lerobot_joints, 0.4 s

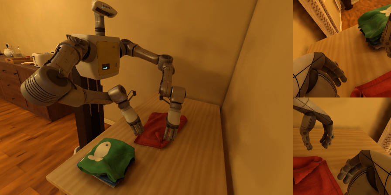R joints 56 64 -103 137 6 -81 151, 491 -201 848, 16 33 -93, 81 -59 -7, 37, tips 14 24 134, 25 78 135, 7 78 135, -11 78 131. L joints 80 14 -89 72 90 -40 2, 646 -165 848, -13 6 -99, -33 94 10, 37, tips 14 -24 134, 25 -77 135, 6 -78 135, -12 -78 131. Torso joints 743. Base. Camera 777 -768 1313, -37 84 -39, 90 43 8
{"right_j1.pos": 55.5, "right_j2.pos": 63.8, "right_j3.pos": -102.6, "right_j4.pos": 137.4, "right_j5.pos": 6.4, "right_j6.pos": -80.8, "right_j7.pos": 151.5, "right_grip.pos": 36, "right_thumb_x.pos": 14.3, "right_thumb_y.pos": 24.2, "right_thumb_z.pos": 133.8, "right_index_x.pos": 24.9, "right_index_y.pos": 77.6, "right_index_z.pos": 135.2, "right_middle_x.pos": 6.6, "right_middle_y.pos": 77.7, "right_middle_z.pos": 135.0, "right_ring_x.pos": -11.3, "right_ring_y.pos": 78.0, "right_ring_z.pos": 131.3, "left_j1.pos": 80.4, "left_j2.pos": 14.3, "left_j3.pos": -89.1, "left_j4.pos": 71.5, "left_j5.pos": 89.9, "left_j6.pos": -39.8, "left_j7.pos": 2.5, "left_grip.pos": 36, "left_thumb_x.pos": 14.3, "left_thumb_y.pos": -24.2, "left_thumb_z.pos": 133.7, "left_index_x.pos": 25.0, "left_index_y.pos": -77.4, "left_index_z.pos": 135.2, "left_middle_x.pos": 6.5, "left_middle_y.pos": -77.6, "left_middle_z.pos": 135.1, "left_ring_x.pos": -11.6, "left_ring_y.pos": -78.2, "left_ring_z.pos": 131.4, "t1.pos": 742.8, "forward.pos": 0.0, "left.pos": 0.0, "turn_left.pos": 0.0}

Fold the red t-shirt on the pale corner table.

{"right_j1.pos": 61.7, "right_j2.pos": 62.7, "right_j3.pos": -103.9, "right_j4.pos": 141.0, "right_j5.pos": 11.1, "right_j6.pos": -81.4, "right_j7.pos": 140.3, "right_grip.pos": 36, "right_thumb_x.pos": 14.6, "right_thumb_y.pos": 24.1, "right_thumb_z.pos": 133.8, "right_index_x.pos": 24.9, "right_index_y.pos": 77.8, "right_index_z.pos": 135.2, "right_middle_x.pos": 6.6, "right_middle_y.pos": 77.0, "right_middle_z.pos": 134.9, "right_ring_x.pos": -11.3, "right_ring_y.pos": 77.4, "right_ring_z.pos": 131.3, "left_j1.pos": 81.8, "left_j2.pos": 21.2, "left_j3.pos": -87.9, "left_j4.pos": 78.4, "left_j5.pos": 91.7, "left_j6.pos": -39.8, "left_j7.pos": -1.4, "left_grip.pos": 36, "left_thumb_x.pos": 14.6, "left_thumb_y.pos": -24.2, "left_thumb_z.pos": 133.8, "left_index_x.pos": 24.9, "left_index_y.pos": -77.7, "left_index_z.pos": 135.2, "left_middle_x.pos": 6.4, "left_middle_y.pos": -77.8, "left_middle_z.pos": 135.1, "left_ring_x.pos": -11.5, "left_ring_y.pos": -79.0, "left_ring_z.pos": 131.4, "t1.pos": 741.8, "forward.pos": 0.0, "left.pos": 0.0, "turn_left.pos": 0.0}
